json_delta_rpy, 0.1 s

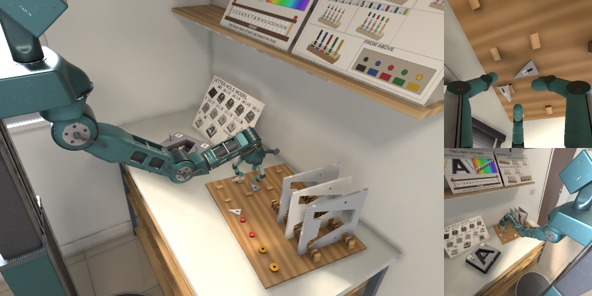R 667 37 908, 1 10 -100, -81 -58 -7, 62, tips 0 -49 153, 29 17 140, -31 18 142. Base. Camera 55 -792 1713, 42 72 -55, 87 -50 1

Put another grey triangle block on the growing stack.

{"arm": {"position": {"x": 2.4, "y": -8.2, "z": -1.1}, "rotation": {"roll": -1.9, "pitch": 0.4, "yaw": 0.6}, "grip": 0.34, "thumb": {"thumb_x": 0.0, "thumb_y": 2.7, "thumb_z": -4.7}, "index": {"index_x": -2.1, "index_y": -1.8, "index_z": -2.2}, "middle": {"middle_x": -2.7, "middle_y": 1.1, "middle_z": -0.5}}}
